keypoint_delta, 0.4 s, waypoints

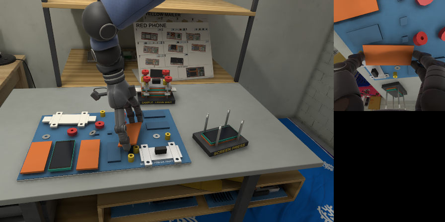R -81 471 635, 26 96 -4, 8 2 100, 123, tips 0 -75 176, 15 69 178, -15 71 178. Base. Camera 522, 4 52 85, 100 -7 0

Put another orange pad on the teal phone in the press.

R529412503474505514496504481t500514502i500488501m500489501 B500500500
